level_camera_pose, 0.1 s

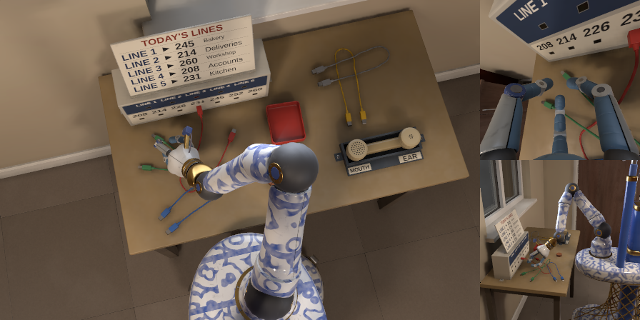R -212 1424 403, -53 62 58, 67 72 -15, 27, tips 0 -21 146, 19 10 147, -19 11 147. Base. Camera 1510, -1 97 25, 100 1 0
R447856351447562558567572485027t500500500i500500500m500500500 B500500500

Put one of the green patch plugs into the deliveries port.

R449860353437561547559578478027
